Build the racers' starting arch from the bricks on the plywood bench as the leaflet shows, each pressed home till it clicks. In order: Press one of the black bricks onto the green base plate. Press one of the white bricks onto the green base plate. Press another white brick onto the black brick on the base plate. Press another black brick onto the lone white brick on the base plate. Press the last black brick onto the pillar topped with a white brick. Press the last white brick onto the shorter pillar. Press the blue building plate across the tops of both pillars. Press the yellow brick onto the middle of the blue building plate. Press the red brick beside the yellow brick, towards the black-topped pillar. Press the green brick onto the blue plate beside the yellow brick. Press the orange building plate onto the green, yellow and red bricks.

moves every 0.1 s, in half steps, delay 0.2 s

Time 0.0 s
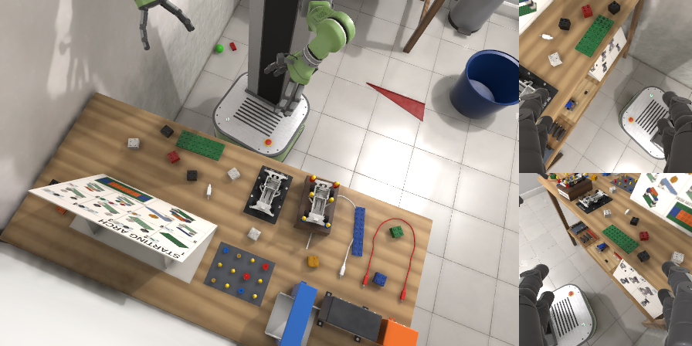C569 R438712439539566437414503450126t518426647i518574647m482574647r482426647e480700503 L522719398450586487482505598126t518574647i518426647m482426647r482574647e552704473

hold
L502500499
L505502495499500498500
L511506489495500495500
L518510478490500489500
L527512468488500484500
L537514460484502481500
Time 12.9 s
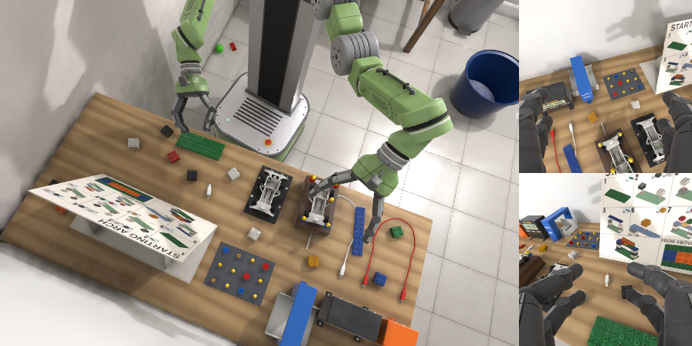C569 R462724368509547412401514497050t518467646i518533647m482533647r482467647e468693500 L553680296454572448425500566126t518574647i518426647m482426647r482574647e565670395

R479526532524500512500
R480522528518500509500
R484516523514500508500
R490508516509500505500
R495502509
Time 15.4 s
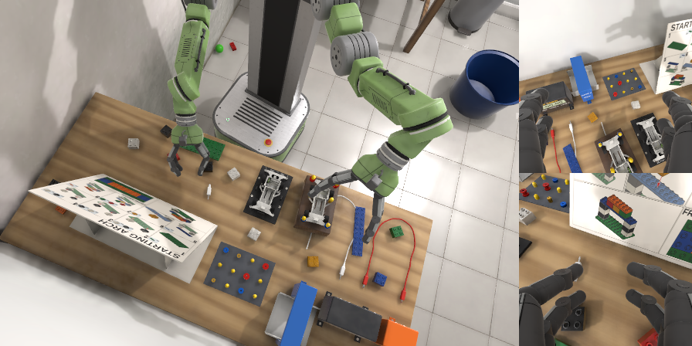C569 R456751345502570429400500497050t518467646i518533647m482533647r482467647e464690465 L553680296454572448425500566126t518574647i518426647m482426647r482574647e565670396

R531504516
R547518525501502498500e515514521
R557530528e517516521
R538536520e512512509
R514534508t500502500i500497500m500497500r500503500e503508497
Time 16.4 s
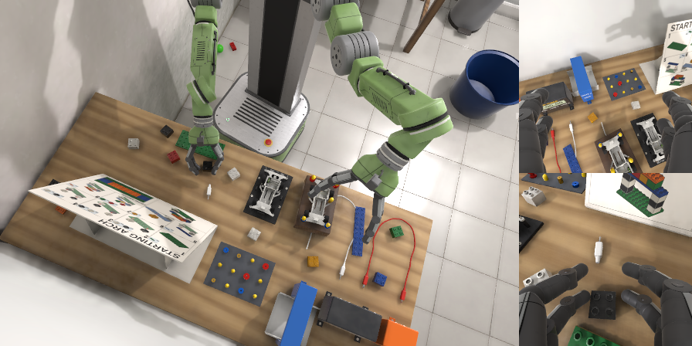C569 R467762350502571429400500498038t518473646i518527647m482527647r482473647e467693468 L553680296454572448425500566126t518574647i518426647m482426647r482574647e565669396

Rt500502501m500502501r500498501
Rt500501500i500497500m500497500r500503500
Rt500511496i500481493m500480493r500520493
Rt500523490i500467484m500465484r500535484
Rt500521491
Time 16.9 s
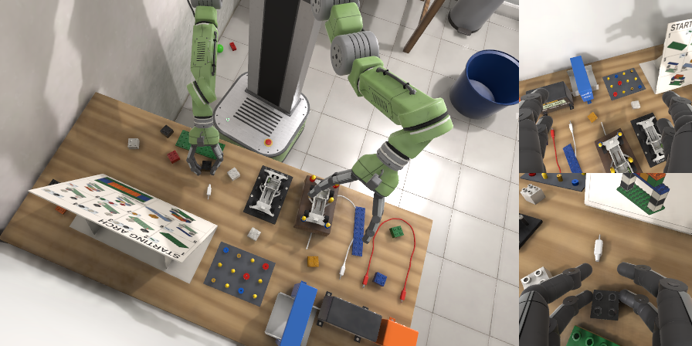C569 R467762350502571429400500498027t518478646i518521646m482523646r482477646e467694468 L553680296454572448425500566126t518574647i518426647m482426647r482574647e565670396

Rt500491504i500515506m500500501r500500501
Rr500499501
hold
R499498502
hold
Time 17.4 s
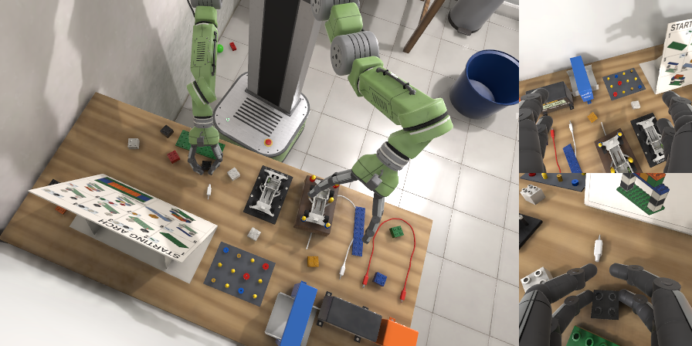C569 R467762350502571429400500498019t518481646i518516645m482523647r482478647e467694468 L553680296454572448425500566126t518574647i518426647m482426647r482574647e565670396

Rm500498500r500502500
Rm500497499
hold
R501490504r500503499
R503476505500502500500m500497499
R507470514500508500500r500504499
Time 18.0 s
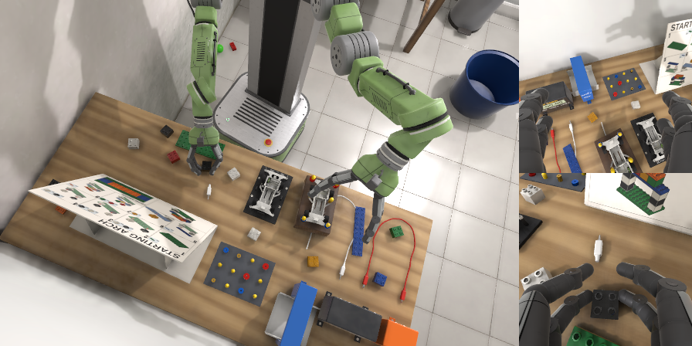C569 R467762350502571429400500498026t518479646i518521646m482522647r482477647e467694468 L553680296454572448425500566126t518574647i518426647m482426647r482574647e565670396

R515472529500516500500m500496499
R522482541500522500500r500504499
R527490547500526500500
R525496546498526499500
R521498539498522499500m500495499r500505499
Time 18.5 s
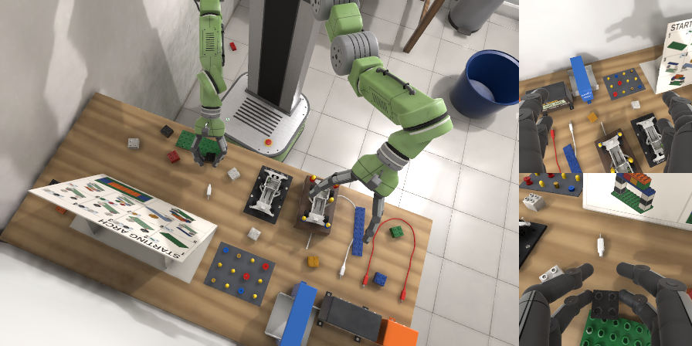C569 R470756356493571430401500511026t518479646i518521646m482522647r482477647e469693474 L553680296454572448425500566126t518574647i518426647m482426647r482574647e565670396

R515502529500516500500
R509508519500510500500
R503508511500506500500
R500504506r500506498
Rm500494498
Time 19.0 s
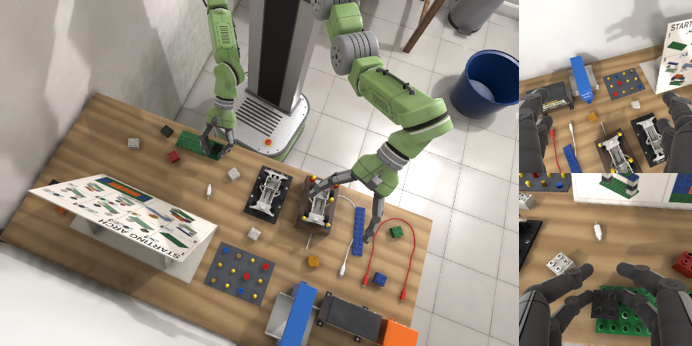C569 R475757364482571432403500526026t518479646i518521646m482522647r482478647e471695481 L553680296454572448425500566126t518574647i518426647m482426647r482574647e565670396

hold
hold
R495504503
R493508502
R495508503
R497506503m500494498r500506498
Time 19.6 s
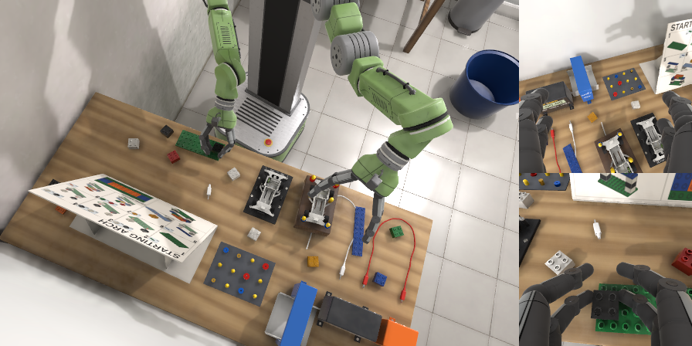C569 R474758364481571432404500527026t518479646i518521646m482522647r482478647e471695481 L553680296454572448425500566126t518574647i518426647m482426647r482574647e565670396

R497504503m500493498
R498500501r500507498
R500498500
R504500501
R503500505
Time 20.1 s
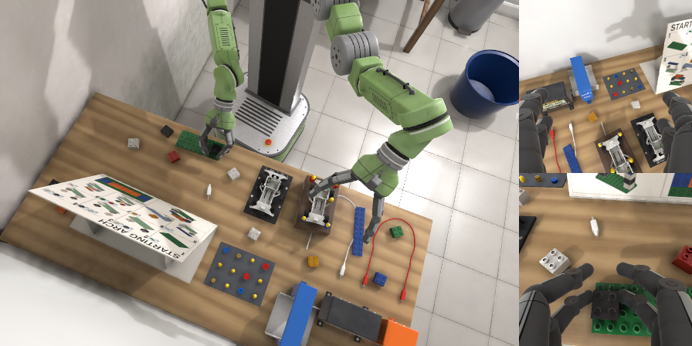C569 R474760364481571432404500527026t518479646i518521646m482522647r482478646e471695481 L553680296454572448425500566126t518574647i518426647m482426647r482574647e565670396

R500500508t500496501i500504501m500496499r500504499
R498500506t500491500i500509500m500503499r500497499
R498502501t500489500i500512500m500508499r500492499
R498502499m500509499r500491499
R498500499i500505500m500509500r500492500
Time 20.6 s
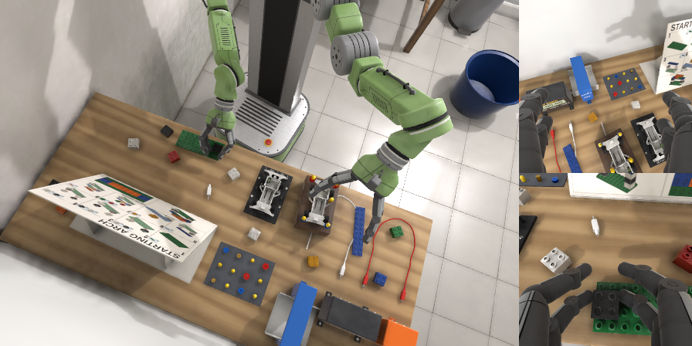C569 R474760365481571432404500527033t518475647i518524647m482523646r482477646e471695481 L553680296454572448425500566126t518574647i518426647m482426647r482574647e565670396

Rm500505501r500495501
Rt500499500
hold
hold
R505496514501506498500t500506500i500494500m500495500r500506500
R506494522500514500500t500511500i500489500m500489500r500511500
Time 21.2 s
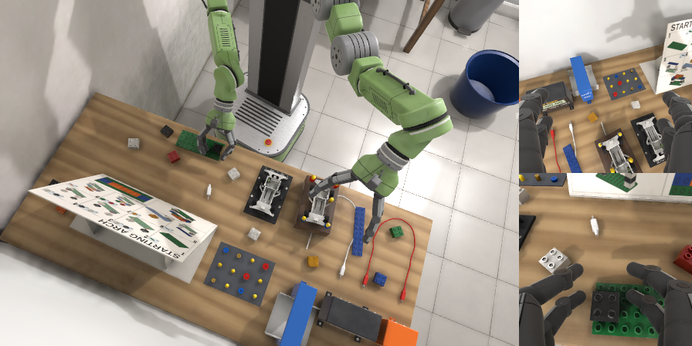C569 R474760364481571432404500527050t518467646i518533647m482533647r482467647e471696480 L553680296454572448425500566126t518574647i518426647m482426647r482574647e565670396

Rt500504499i500493499m500493499r500507499
R502498507500504500500t500515495i500478493m500477493r500522493
Rt500503500i500497500m500497500r500503500
Rm500503501r500497501
Rt500501501i500496500m500490498r500509498
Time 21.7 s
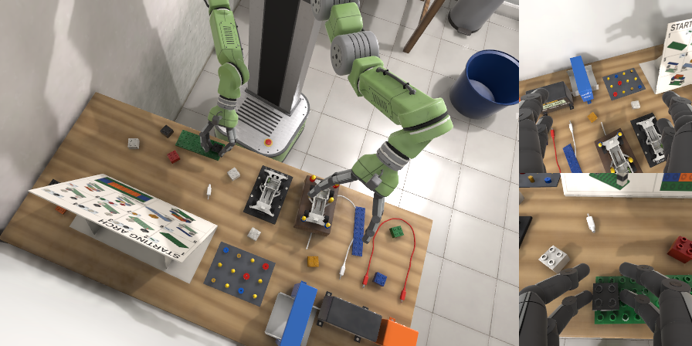C569 R475760367477571433406500533029t518477645i518521645m482522645r482478645e472696482 L553680296454572448425500566126t518574647i518426647m482426647r482574647e565670396

Rt500514495i500478491m500474490r500526490
Rt500519491i500471485m500468485r500532485
Rt500495502i500510503m500500501r500500501
R499496502
R499486502
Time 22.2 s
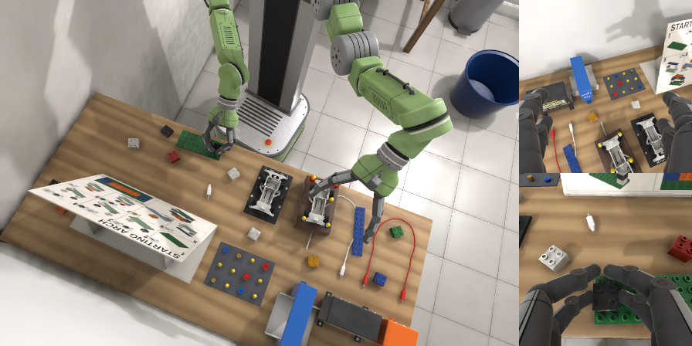C569 R475760367477571433406500533000t518490642i518502639m482521646r482479645e472696482 L553680296454572448425500566126t518574647i518426647m482426647r482574647e565670396

R499476504
R498476501r500502500
R498484499498502499500
R498502501m500497499r500503500
R499514502
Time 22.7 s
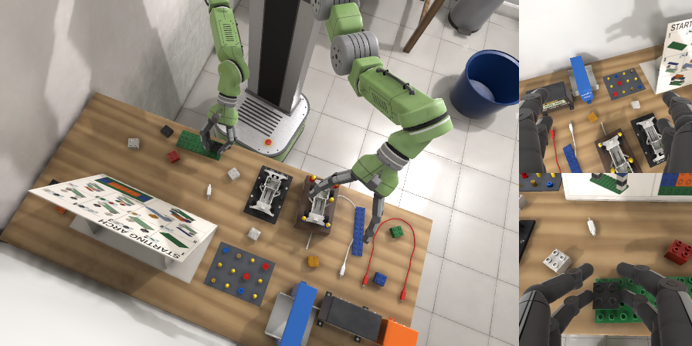C569 R475756367477571433406500533026t518479646i518521646m482523647r482477647e472695482 L553680296454572448425500566126t518574647i518426647m482426647r482574647e565670396

R499512502
Rr500504499
Rm500497499
R499498504m500496499
hold
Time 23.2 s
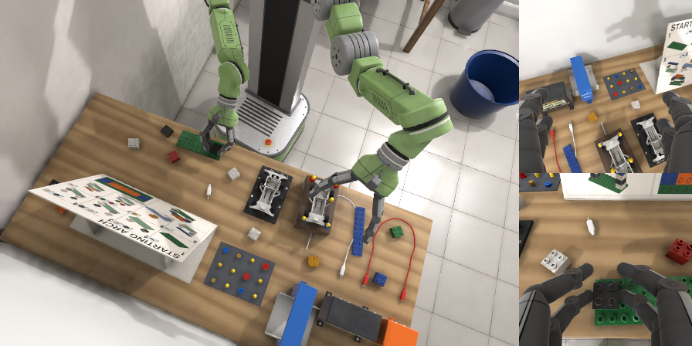C569 R474758367477571433406501534026t518479646i518521646m482522647r482478647e472695482 L553680296454572448425500566126t518574647i518426647m482426647r482574647e565670396

R501502504500496500500
R503506505500494500500r500505498
R501506504m500495499
R499504504
R497502503
R498502501
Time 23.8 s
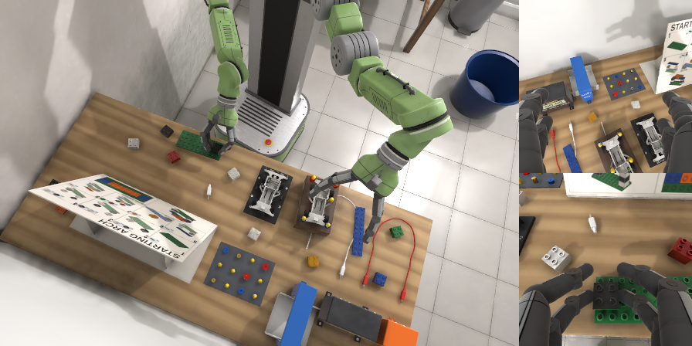C569 R475759367478571433405501531026t518479646i518521646m482522647r482478647e472696483 L553680296454572448425500566126t518574647i518426647m482426647r482574647e565670396

R500500500
R504500501m500494499r500505499
R503500505
R500500508t500497500i500503500m500497499r500502499
R498500506t500491500i500509500m500504499r500495499
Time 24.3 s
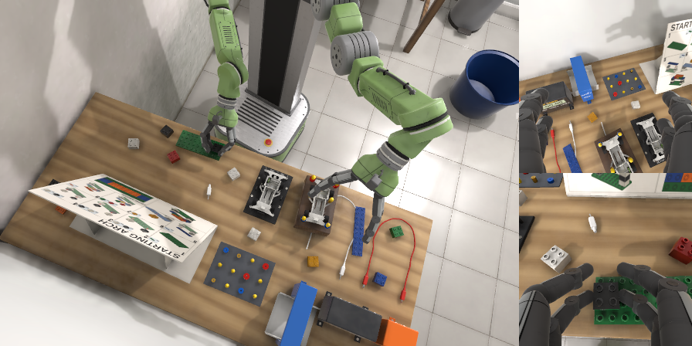C569 R475760367478571433405501531026t518479646i518521646m482522647r482478647e472696482 L553680296454572448425500566126t518574647i518426647m482426647r482574647e565670396

R498502501t500489500i500511500m500509499r500491499
Rm500511499r500489499
R498500499m500508500r500492500
hold
Rr500499501
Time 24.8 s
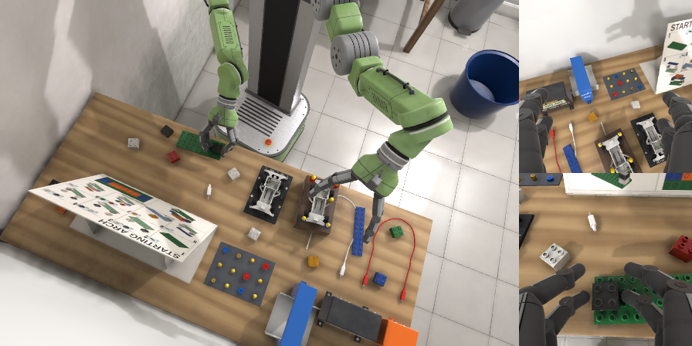C569 R475760367478571433405501531046t518469647i518531646m482529646r482471646e472696483 L553680296454572448425500566126t518574647i518426647m482426647r482574647e565670396

hold
hold
R499476502500498500500
R503458503500496500500
R517466498
R531488494
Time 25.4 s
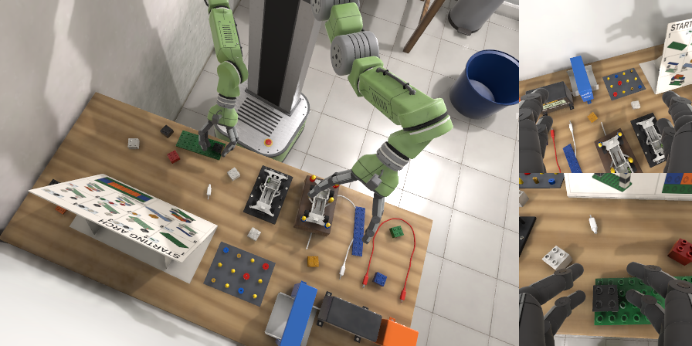C569 R475757367479571432405501530049t518467647i518533646m482533646r482467647e471696483 L553680296454572448425500566126t518574647i518426647m482426647r482574647e565670396

R537496491
R533504492
R519508497
R506508502
R499514504
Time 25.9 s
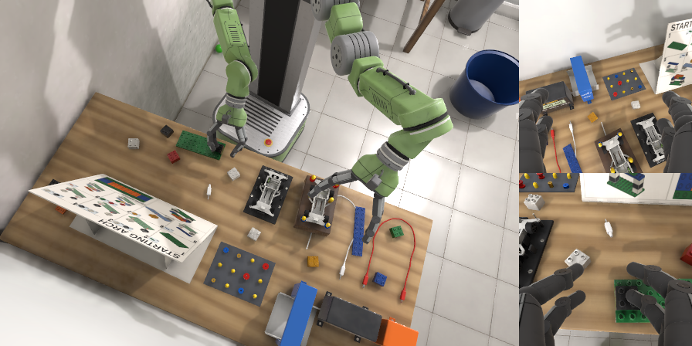C569 R483755365479571432405500530049t518467647i518533646m482533646r482467647e473694480 L553680296454572448425500566126t518574647i518426647m482426647r482574647e565670396

R499518502
R499524504
R499528504m500501501
R497528503
R497526503m500500503
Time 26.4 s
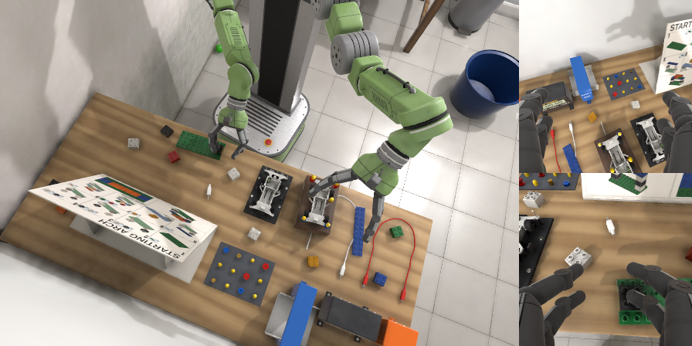C569 R483757365479570432405500530049t518467647i518533646m482533645r482467647e474695479 L553679296454572448425500566126t518574647i518426647m482426647r482574647e565670396

hold
Rm500499503
R495522505m500499503
R495506505m500499504
R497488505
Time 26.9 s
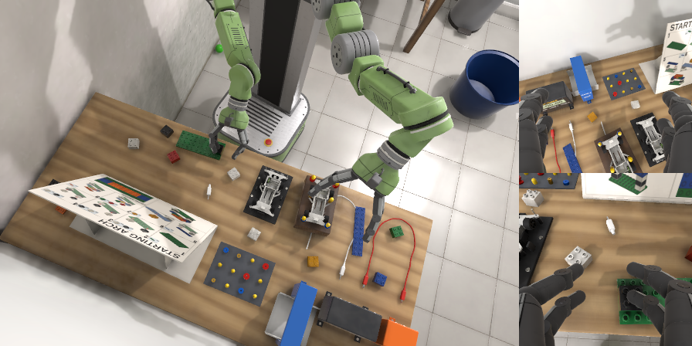C569 R483757365478570432405499530049t518467647i518533646m482534645r482467647e474695478 L553679296454572448425500566126t518574647i518426647m482426647r482574647e565670395

R497480503
R496472501m500500501
R488466505498498499500m500500498
R475464508
R450474509498494499500
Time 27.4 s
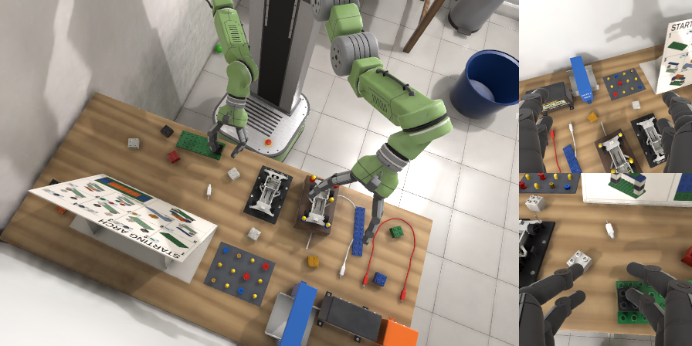C569 R482753365479571433404500529049t518467647i518533646m482533649r482467647e474694480 L553680295454572448425500566126t518574647i518426647m482426647r482574647e565670395

R423488509500490500500
R406496510500488500500
R398498510500488500500
R396500511500488500500
R395500513499486502500
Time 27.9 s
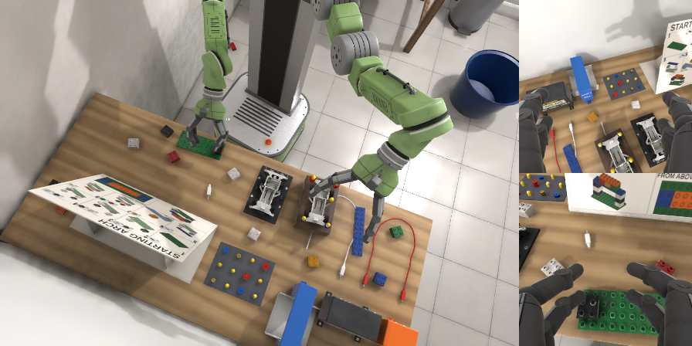C569 R465749367485571431402501522049t518467647i518533646m482533647r482467647e469693486 L553680296454572448425500566126t518574647i518426647m482426647r482574647e565670396

R395498513499486502500
R397498512499488502500
R396500511500488500500
R396500511500486500500
R396500511499486502500
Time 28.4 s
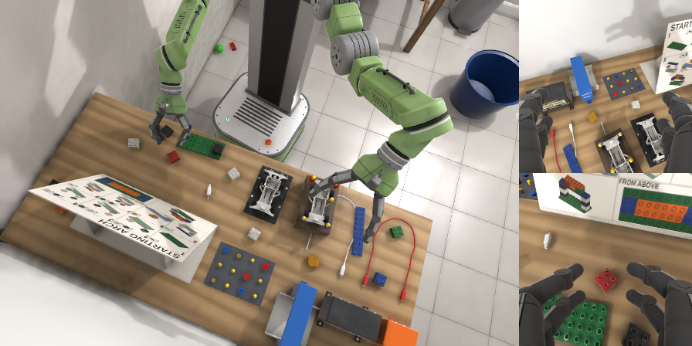C569 R437749369494571430400501510049t518467647i518533646m482533647r482467647e465693487 L553679296454572448425500566126t518574647i518426647m482426647r482574647e565670396

R399500513499488502500
R410502511500488500500
R425504511500490500500
R446510508502494501500
R465516505
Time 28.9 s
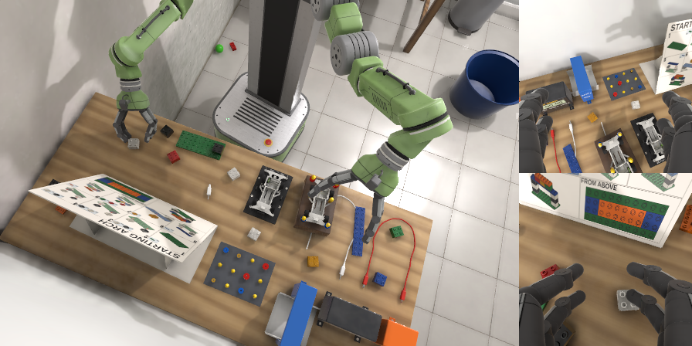C569 R411749372502570429400501497049t518467647i518533646m482533647r482467647e455693479 L553680296454572448425500566126t518574647i518426647m482426647r482574647e565670396

R484510504499498502500
R495502503
hold
hold
R499514498
R498528493
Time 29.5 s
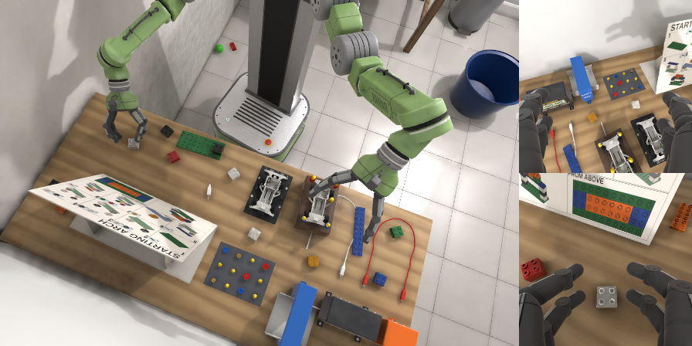C569 R404752372504570429400500495049t518467647i518533646m482533647r482467647e449693476 L553680296454572448425500566126t518574647i518426647m482426647r482574647e565670396

R497536495
R499534498500500500500t500503500i500498500m500497500r500503500
R499528502t500508500i500492500m500491500r500508500
R501518502t500506500i500495500m500495500r500505500
R501512504t500509498i500486497m500486497r500514497
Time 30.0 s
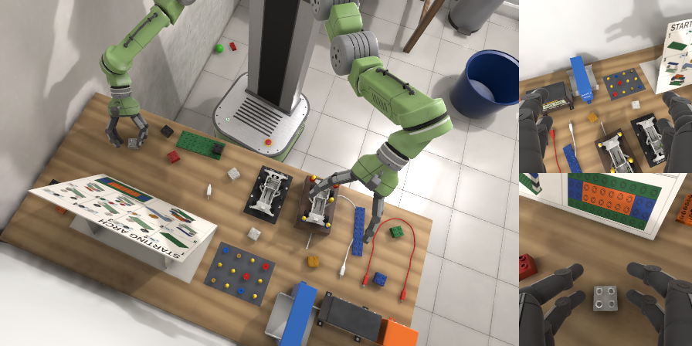C569 R404759371504571429400500495049t518468647i518532646m482533647r482467647e448694473 L553680296454572448425500566126t518574647i518426647m482426647r482574647e565670396

R499506502t500502500i500499500m500498500r500502500
Rt500504500i500496500m500496500r500504500
Rt500505499i500493499m500492498r500508498
Rt500518493i500474490m500473489r500527489
Rt500526488i500463481m500462480r500538480
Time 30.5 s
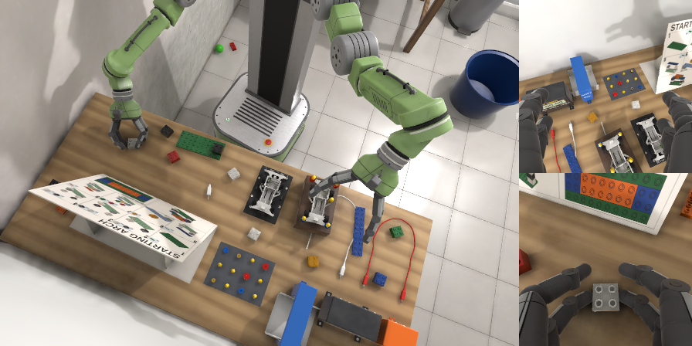C569 R404762371504571429400500495031t518477646i518524646m482523646r482476646e447694473 L553680296454572448425500566126t518574647i518426647m482426647r482574647e565670396

Rt500516493i500476488m500468485r500532485
Rt500487506i500518508m500501502r500500502
R501496502t500486506
R503478503i500518507r500500502
R509460505500502500500
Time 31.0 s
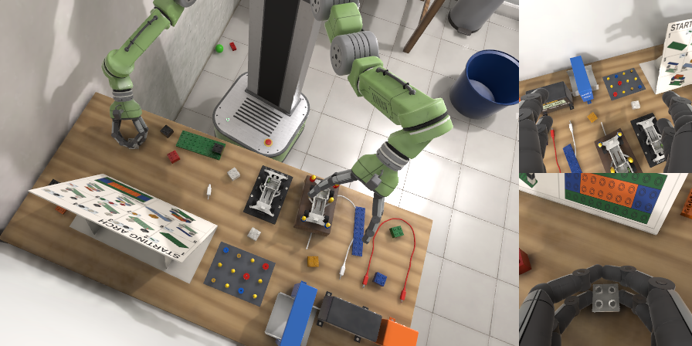C569 R404762371504571429400500495000t518490642i518504640m482521646r482479646e447694473 L553680296454572448425500566126t518574647i518426647m482426647r482574647e565670396

R533448507500510500500t500499500
R563450511500516500500i500501500m500498499r500502499
R590464514500522500500m500497499
R606482516500526500500r500503499
R609496517498528499500m500497499r500503499e551506557
